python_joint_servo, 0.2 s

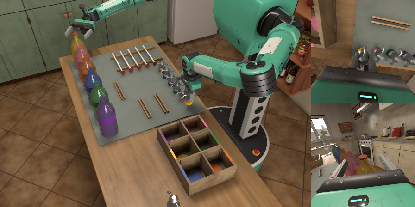R joints 64 52 -72 52 -2 52 -105, 809 -417 209, 64 77 0, 77 -64 0, 100. L joints 100 37 -119 126 -98 66 86, 433 136 86, 0 -1 -100, -3 -100 1, 27. Torso joints 700. Base. Camera 979 984 1055, -28 -64 -71, -91 42 -2
right.servo_j([1.118, 0.900, -1.249, 0.912, -0.035, 0.906, -1.831])
right.gripper.move(0.100)
left.servo_j([1.744, 0.643, -2.084, 2.192, -1.707, 1.149, 1.508])
left.gripper.move(0.027)
torso.move(0.700)
base.move(0.000, 0.000, 0.000)

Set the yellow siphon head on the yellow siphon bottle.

right.servo_j([1.079, 0.856, -1.236, 0.842, -0.023, 0.942, -1.880])
left.servo_j([1.827, 0.607, -2.032, 2.174, -1.576, 1.208, 1.513])
left.gripper.move(0.000)
torso.move(0.699)
